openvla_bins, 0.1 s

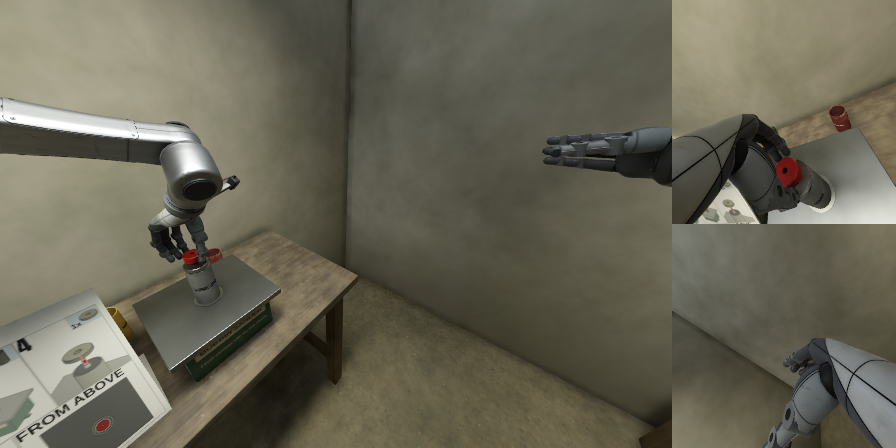R 376 -132 379, -78 -21 59, 62 -27 73, 104, tips 9 -10 133, 25 112 135, 7 113 135, -11 113 131. L -334 69 519, 0 87 50, 95 16 -28, 46, tips 13 -19 134, 25 -82 135, 7 -82 135, -11 -82 132. Base. Camera 1303, 0 -87 -50

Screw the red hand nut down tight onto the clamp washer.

128 128 128 128 128 128 255 128 128 128 128 128 128 128 128 128 128 128 128 128 128 128 128 92 108 113 128 128 128 128 128 128 128 128 128 128 128 128 128 128 128
